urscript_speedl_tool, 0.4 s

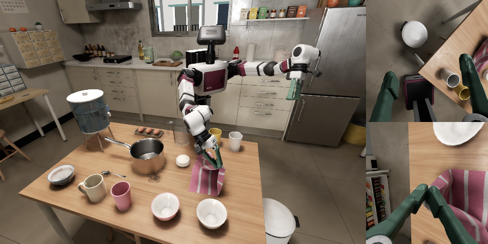R 127 521 548, 47 82 -33, -69 57 45, 0. L 529 346 810, -10 94 -31, -72 -29 -63, 100. Camera 687, -2 50 87, 100 3 0

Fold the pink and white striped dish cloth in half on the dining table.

speedl(in_tool([-0.055, -0.066, 0.156, 0.16, 0.23, 0.03]), a=5) # right
rq_move(255) # right
speedl(in_tool([0.000, 0.000, 0.000, 0.00, 0.00, 0.00]), a=5) # left
rq_move(0) # left
